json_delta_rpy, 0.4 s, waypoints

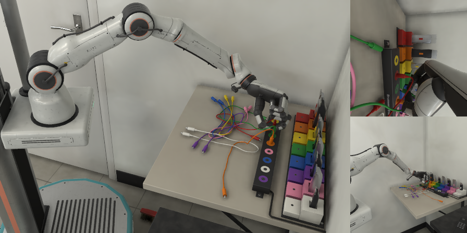R 866 -115 65, -1 -80 -60, 99 -7 8, 0, tips 24 53 155, 26 78 157, 9 64 89, -14 61 79, -32 59 72. Base. Camera 392 -1119 919, 8 79 -61, 100 -9 2

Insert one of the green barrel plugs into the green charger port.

{"arm": {"position": {"x": -0.6, "y": -0.3, "z": -10.1}, "rotation": {"roll": -0.1, "pitch": 0.0, "yaw": 0.4}, "thumb": {"thumb_x": 2.1, "thumb_y": 14.8, "thumb_z": -7.8}, "index": {"index_x": 1.9, "index_y": -14.1, "index_z": -8.1}, "middle": {"middle_x": 0.0, "middle_y": -0.7, "middle_z": 0.1}, "ring": {"ring_x": -0.2, "ring_y": 0.3, "ring_z": -0.4}, "little": {"little_x": 1.2, "little_y": -0.2, "little_z": 0.8}}}
